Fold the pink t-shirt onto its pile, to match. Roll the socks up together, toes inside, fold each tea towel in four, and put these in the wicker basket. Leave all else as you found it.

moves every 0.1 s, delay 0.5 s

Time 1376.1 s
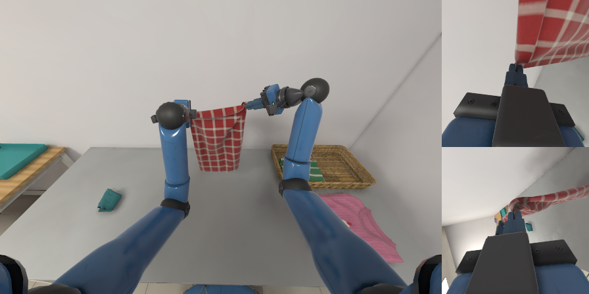C542 R527570392431546556550586490002e562613321 L466579394501545589499589455002e459626312 E500542

R500499497489508509500 L499499495
R500500496487509511500 L499499495
R501500495488509511500 L499499495
R502500495488510511500 L500499495
R502500495487510511500 L500500495
R502500496487509510500 L500500495499500500500
R501500496488509510500 L499500495
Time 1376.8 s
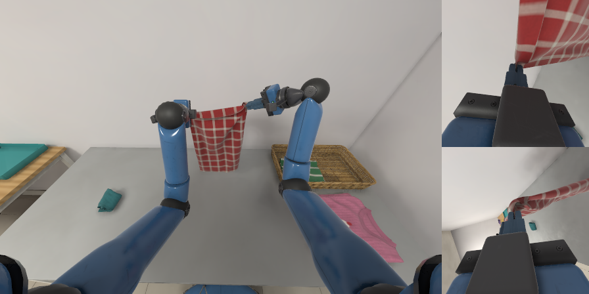C542 R527570391432546556539589474002e562614321 L465579393502546589499589454002e459626312 E500542

R501500496488509511500 L499500495
R502501495488509511500 L499500495
R502501495488509510500 L500500495
R502501495488509510500 L500500495
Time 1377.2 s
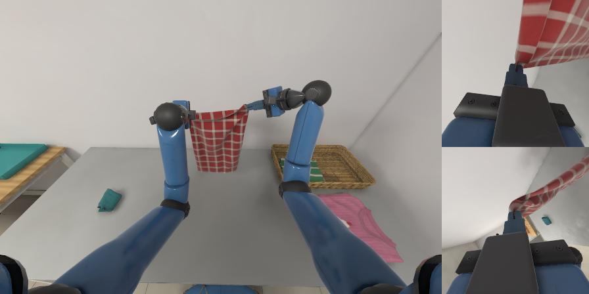C542 R528570389432546557519586453002e563615320 L465579390502547588499588453002e459627312 E500542

R502500495488509511500 L499500495
R502500496488509512500 L499499496
R503501496489509512500 L499499496
R503501496489509511500 L499500495
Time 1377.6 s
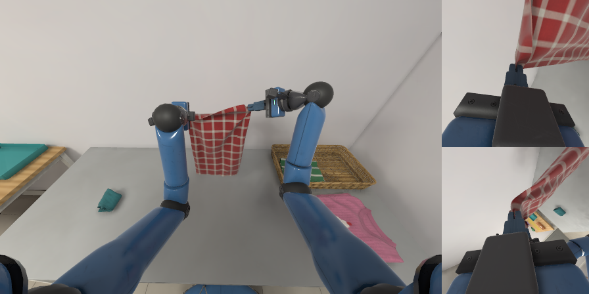C542 R528571388433546558500579438002e563616319 L465579389502547588500588453002e459627311 E500542

R504501495489509511500 L499500495
R504501495489510511500 L499500495
R504502495488510511500 L499500495
R504502495488509512500 L499499496
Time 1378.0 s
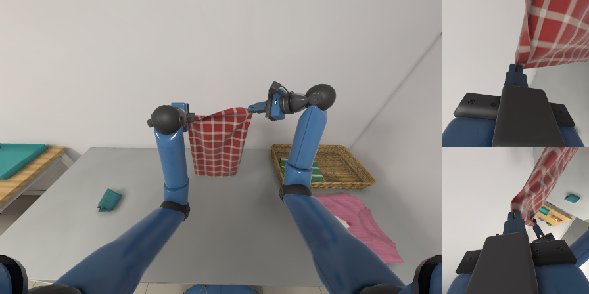C542 R529571386433545559478564427002e564618318 L465579387502547588500588453002e459628311 E500542

R505502496489509512500 L499499496
R505502496489510511500 L499500496
R505502495489510511500 L499500496
R505502495489509511500 L498499495
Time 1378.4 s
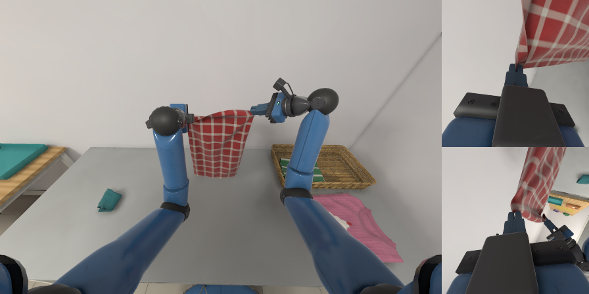C542 R531572384434544562455543422002e564620317 L465579385502547588499588453002e459628310 E500542

R505502496490508509500 L498500496
R505502496492507508500 L498500497
R505501497494505506500 L498500498
R504501498496503503500 L498500498
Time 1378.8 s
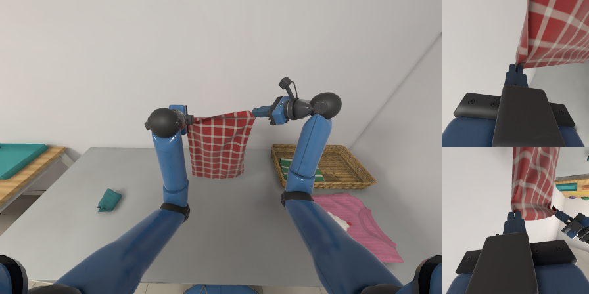C542 R532573382435542563440523423002e565622315 L464579383502547588499588453002e459629310 E500542

R503500499498502501500
hold
hold
hold
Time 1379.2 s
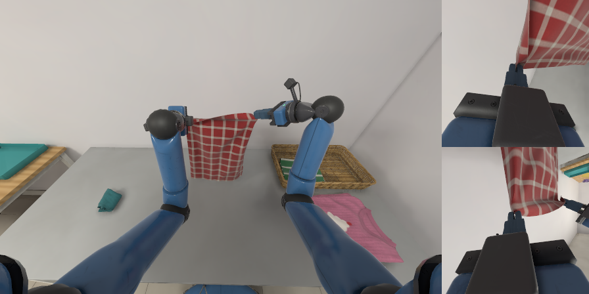C542 R534574381436542565430503429002e566624314 L464579382502547588499588453002e459629310 E500542

hold
hold
hold
hold
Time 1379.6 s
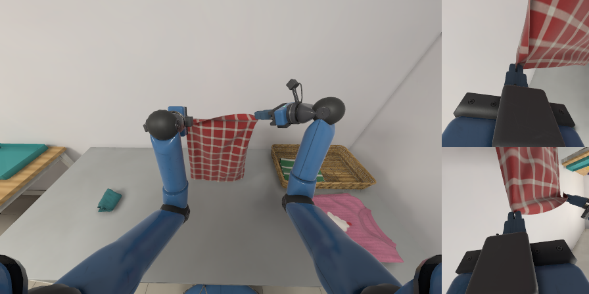C542 R534574380437542565428499431002e566624314 L464579381502547588499588453002e459629310 E500542

hold
hold
hold
hold
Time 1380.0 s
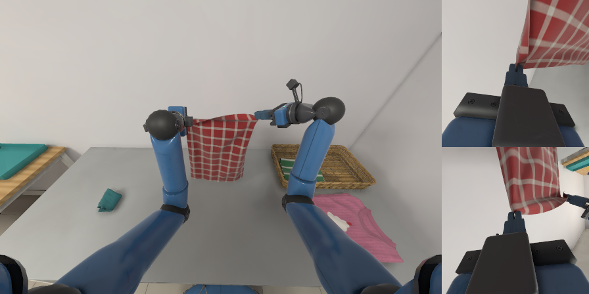C542 R534574380437542565428499431002e566624314 L464579381502547588499588453002e459629309 E500542

hold
hold
hold
hold
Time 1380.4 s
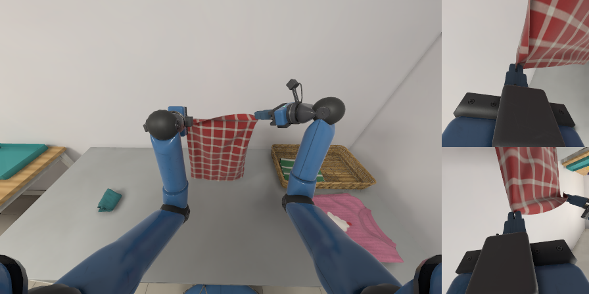C542 R534574380437542565428499431002e566624314 L464579381502547588499588453002e459629310 E500542

hold
hold
hold
R501498499
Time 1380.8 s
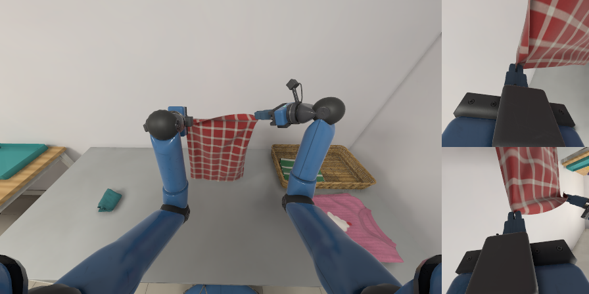C542 R534574380437542565428499431002e566624314 L464579381502547588499588453002e459629310 E500542

R500497499 L498501500
R500495500 L498502500
R499494500 L498502500
R498495499 L498502500
R498495499 L498503500
R499495500
R499496500 L499501499
hold
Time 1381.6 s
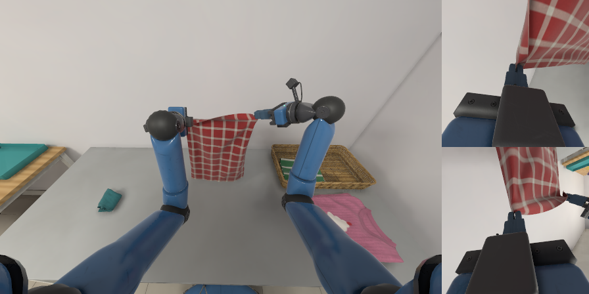C542 R533573380437542565428499431002e565623315 L464580381502547588499588453002e459630309 E500542

hold
hold
hold
hold
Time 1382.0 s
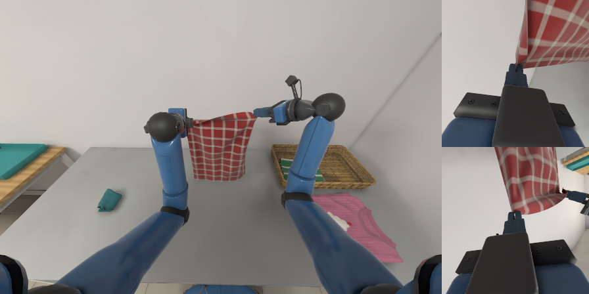C542 R533571380437542565428499431002e565622316 L464581381502547588499588453002e458630308 E500542

L499500500
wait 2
E501500
E512501
E535504
E565508
E596511
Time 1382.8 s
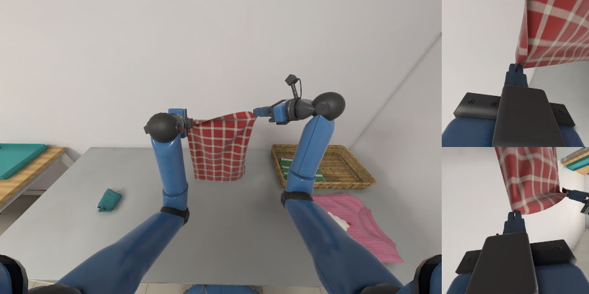C542 R532571380437542565428499431002e565622316 L464581381502547588499588453002e458631308 E500542

E623514
E643516
E655518
E658519
E651518
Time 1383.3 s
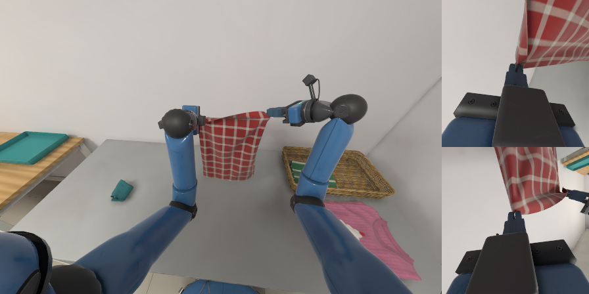C543 R558571372449542575417499444002e578621303 L491581385517547587491588454002e472630314 E510543

E636516
E613513
E584510
E550506
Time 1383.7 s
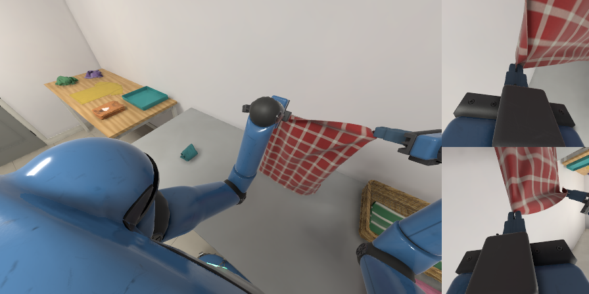C547 R629569312502542591400499503002e605620244 L581580362564547561466588468002e525629315 E545547

hold
hold
hold
hold
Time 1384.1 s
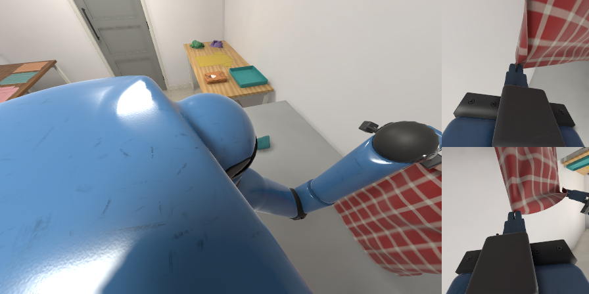C551 R651568222555542572421499561002e592619180 L642578290588547512454588493002e568628284 E581551

hold
hold
hold
E488498
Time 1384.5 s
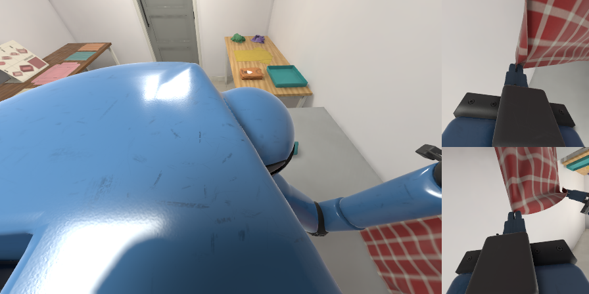C552 R650568210560542568426499567002e587618173 L646578278588547504453588497002e572627279 E586552

E465496
E435492
E404489
E377486
E357484
E346482
E343482
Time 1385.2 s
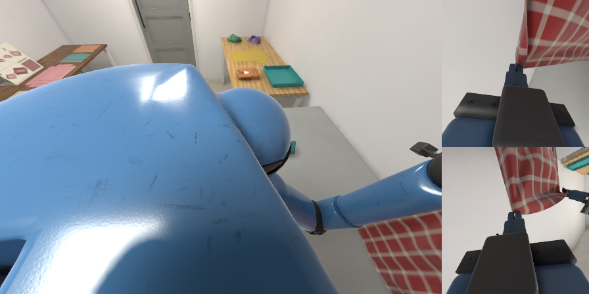C551 R651568222555542572421499561002e592619180 L642578290588547512454588493002e568628284 E581551

E349482
E364484
E387487
E416490
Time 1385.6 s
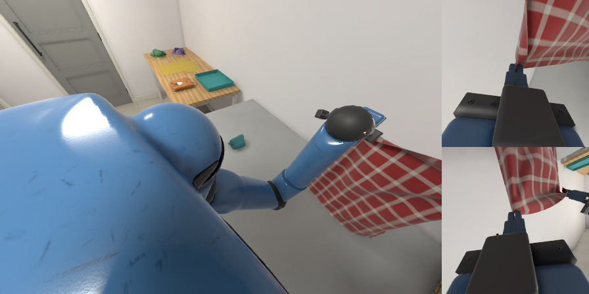C548 R635569301510542590401499512002e606620235 L592579354569547555463588471002e532629312 E550548

E449494
hold
hold
hold
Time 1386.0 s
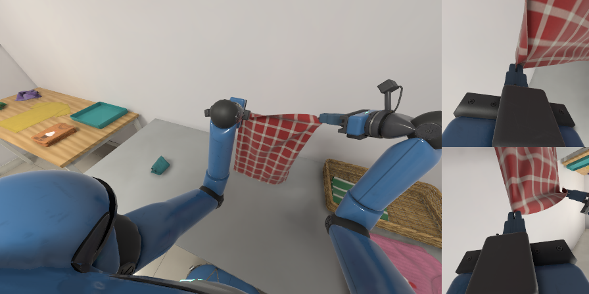C543 R558571372449542575417499445002e579621303 L491581385517547587491588454002e472630314 E510543

hold
hold
hold
hold
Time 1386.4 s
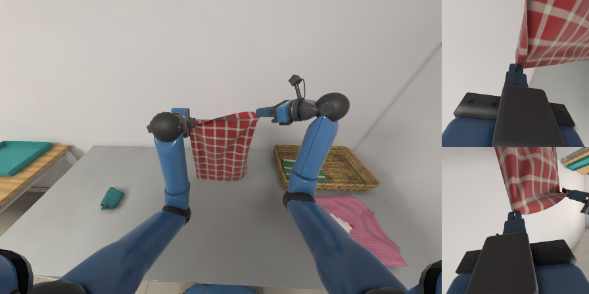C542 R533571380437542565428499431002e565622315 L464581381502547588499588453002e458631308 E500542

B496500500
B487500500
B477500500
B468500499
B459500499
B451501499
B445501499
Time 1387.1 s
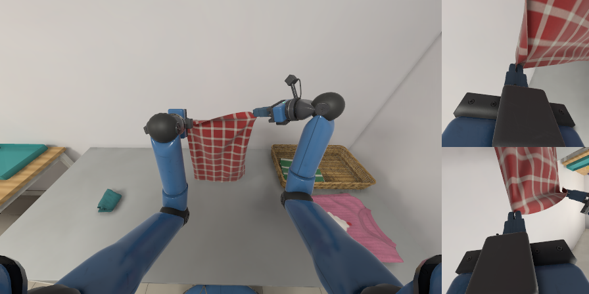C542 R532572380437543565428499431002e565621313 L464582381502547588499588453002e458631306 E500542

R500498498 B440501499
B437500499
B434500499
B432500499
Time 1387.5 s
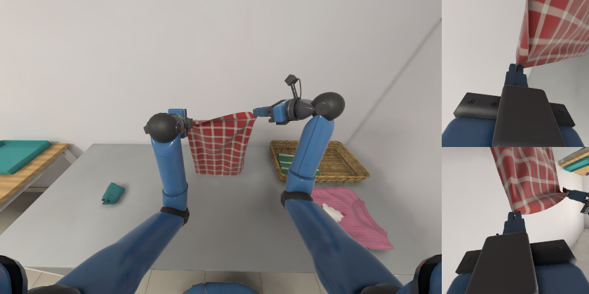C542 R532571380437542565428499431002e565621312 L464582381502547588499588453002e458631305 E500542

B432501499
B434501499
B437501499
B443500499
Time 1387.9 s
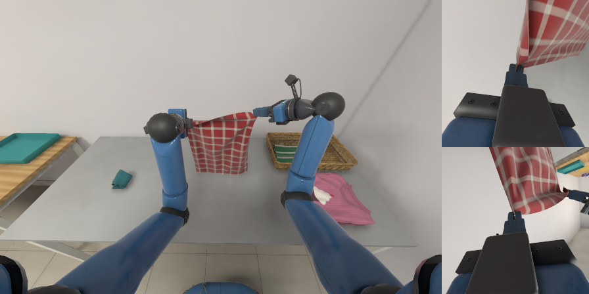C542 R532571380437542565428499431002e565621315 L464581381502547588500588453002e458631308 E500542

B449500499
B455500499
B462501499
B472501499
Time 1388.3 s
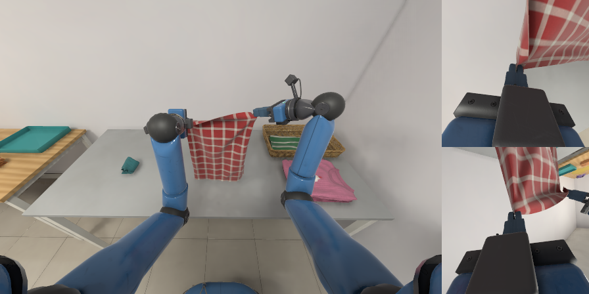C542 R532571380437542565428499431002e565621313 L464581381502547588499588453002e458631305 E500542

B482500500
B491500500
hold
hold
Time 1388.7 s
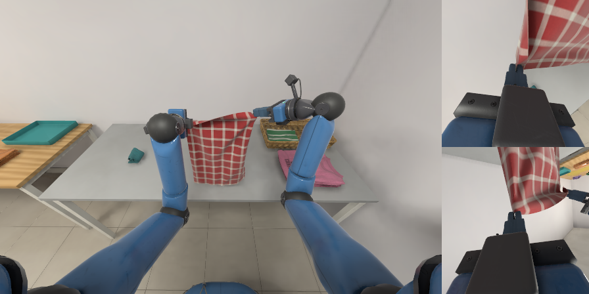C542 R532571380437542565428499431002e564621315 L464581381502547588499588453002e458631307 E500542

hold
hold
hold
R500499498500500500500 L500499498
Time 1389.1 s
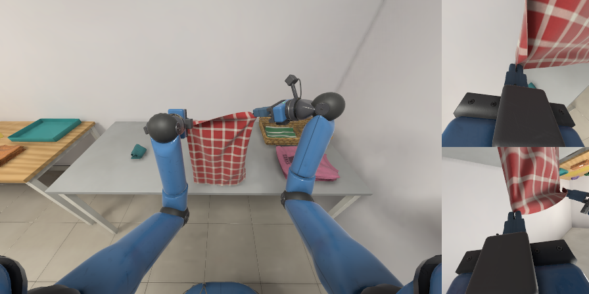C542 R532571380437542565428499431002e565622316 L464581381502547588499588453002e458631309 E500542

R500500500
hold
hold
hold
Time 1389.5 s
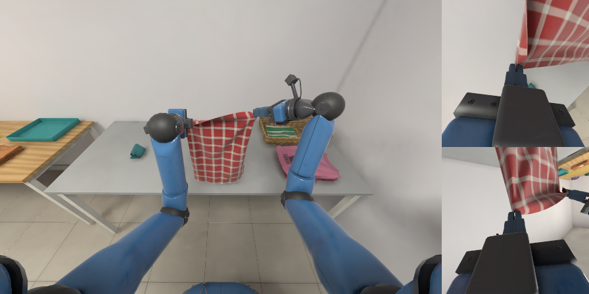C542 R532571380437542565428499431002e565621315 L464581381502547588499588453002e458631308 E500542

hold
hold
hold
hold
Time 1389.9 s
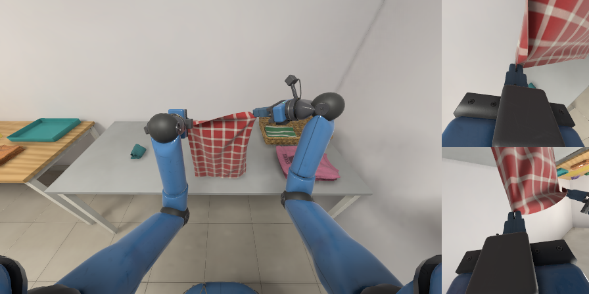C542 R532571380437542565428498431002e565622316 L464582381502547588500588453002e458631308 E500542

hold
hold
hold
L499499499
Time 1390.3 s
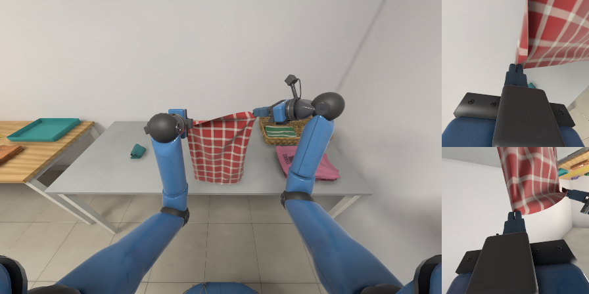C542 R532571380437542565428499431002e565621316 L464581381502547588500588453002e458631308 E500542

hold
hold
hold
hold
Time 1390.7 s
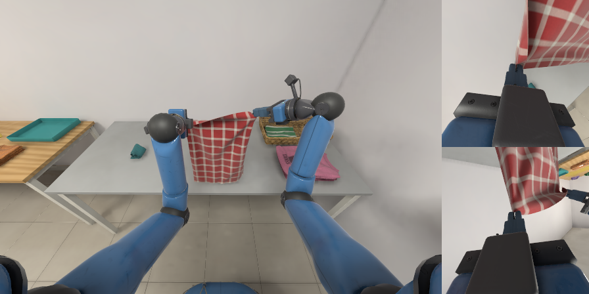C542 R532571380437542565428499431002e565621316 L464581381502547588500588453002e458631308 E500542

hold
hold
hold
hold
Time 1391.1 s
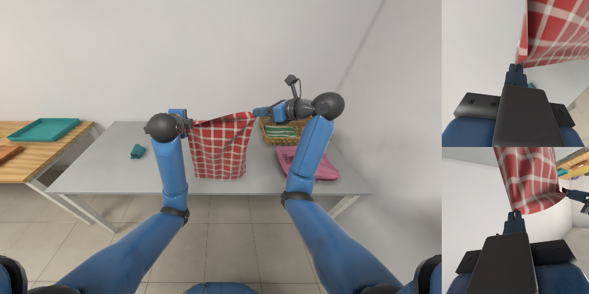C542 R532571380437542565428499431002e565621316 L464581381502547588500588453002e458631308 E500542

hold
hold
hold
hold
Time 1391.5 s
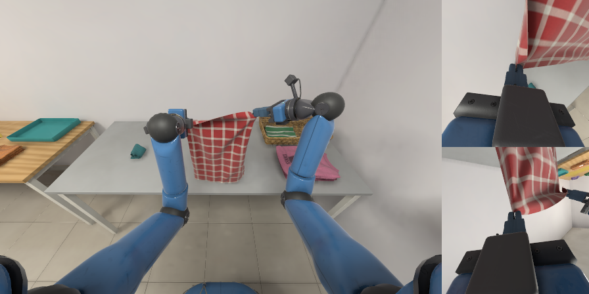C542 R532571380437542565428499431002e565621316 L464581381502547588500588453002e458631308 E500542

hold
hold
hold
hold
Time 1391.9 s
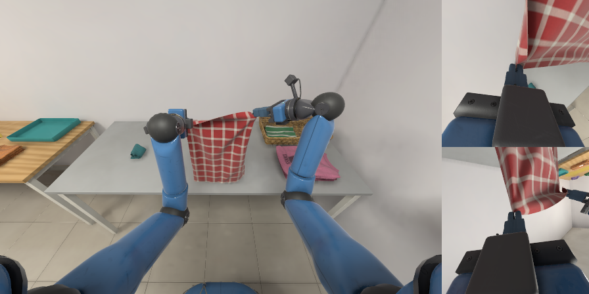C542 R532571380437542565428499431002e565621316 L464581381502547588500588453002e458631308 E500542

hold
hold
hold
hold
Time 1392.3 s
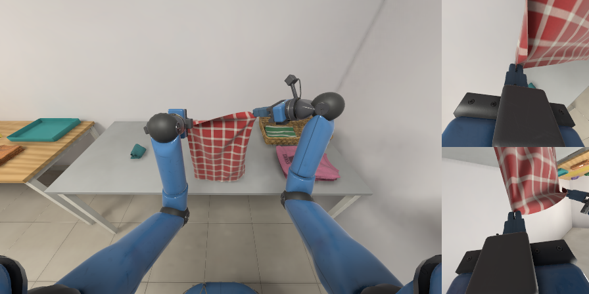C542 R532571380437542565428499431002e565621316 L464581381502547588500588453002e458631308 E500542

hold
hold
hold
hold
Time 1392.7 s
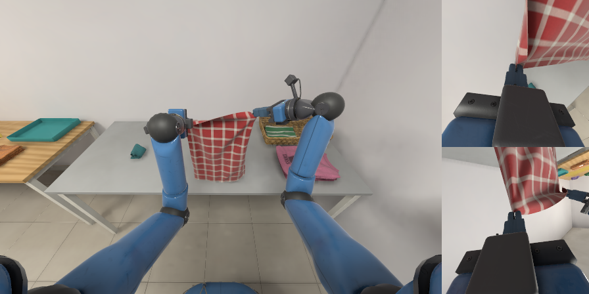C542 R532571380437542565428499431002e565621316 L464581381502547588500588453002e458631308 E500542

hold
hold
hold
hold
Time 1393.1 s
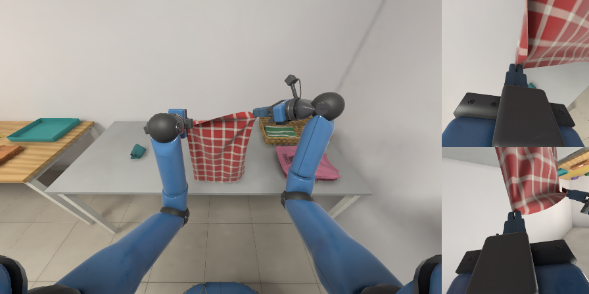C542 R532571380437542565428499431002e565621316 L464581381502547588500588453002e458631308 E500542

hold
hold
hold
hold
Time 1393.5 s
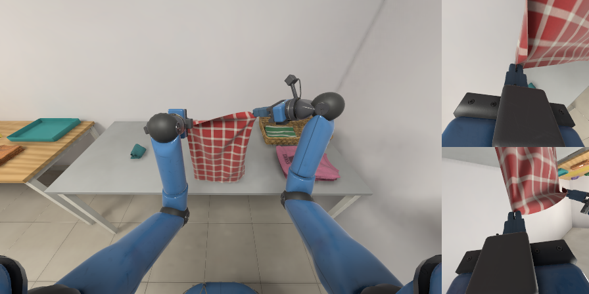C542 R532571380437542565428499431002e565621316 L464581381502547588500588453002e458631308 E500542

hold
R501502501 L500502500
R501505502499499501500 L500505501499500500500
R501509504497498502500 L500510503498500500500
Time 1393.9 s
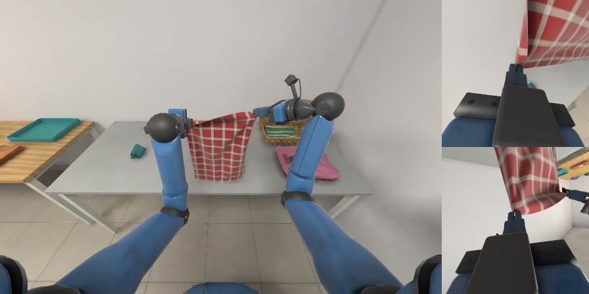C542 R532571380437542565428499431002e565621316 L464581381502547588500588453002e458631308 E500542

R502513507496498502500 L500513505498499501500
R502517510495498503500 L499516507497499501500
R502519512495498504500 L499518509497499500500
R502518515495500503500 L499518511497499500500
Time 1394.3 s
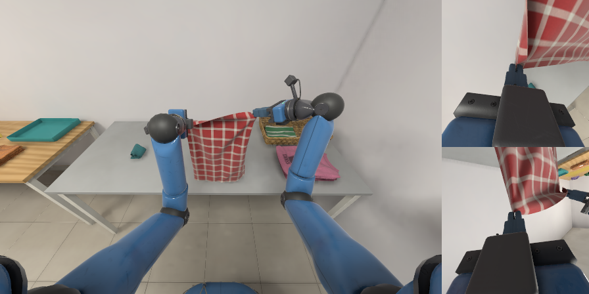C542 R532572381436542564428498430002e565622315 L464582382502547588500588453002e458631308 E500542

R501517516495502502500 L499517513497499500500
R501516517495503503500 L499516515498500500500
R501516518495503503500 L499515516498500500500
R501515518495503502500 L499515516498500500500
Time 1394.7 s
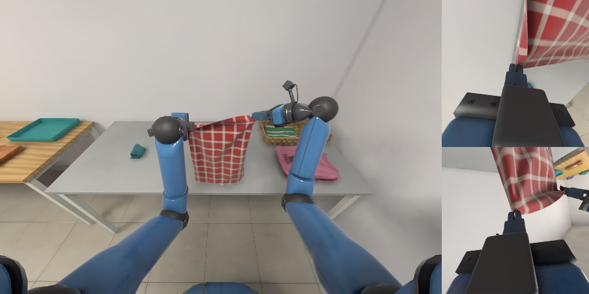C542 R532579385432543559431489428002e565624313 L464589385501551586500586449002e457634305 E500542

R501515518495503502500 L499515517498500500500
R501515519495504503500 L499515517498500500500
R501516519495504502500 L500515516498500500500
R501516518495504502500 L500515516498500500500
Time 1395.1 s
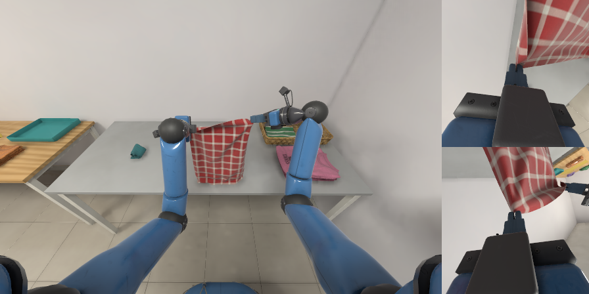C542 R533588394432545557429480432002e565625313 L464598392501555584500584445002e456635304 E500542

R501515518496504502500 L499515517498500500500
R501515518496504501500 L499515517498499500500
R501515517496504501500 L499515517498499500500
R501513515497503501500 L499513515498500501500
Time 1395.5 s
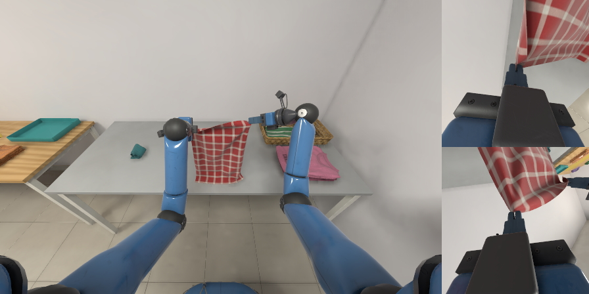C542 R533594401433547557427473437002e564625313 L464604399501557582500582443002e455635304 E500542

R501511513498503501500 L499511512
R501508509498503501500 L499508509499500500500
R500505506 L499505506
hold
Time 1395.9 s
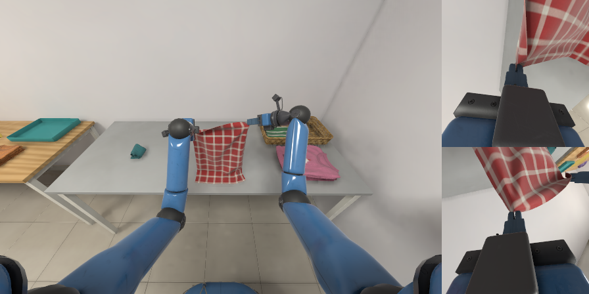C542 R533601409435549558425467443002e563623315 L464611406500560580500580440002e455634305 E500542

R501500500 L500500500
hold
hold
hold
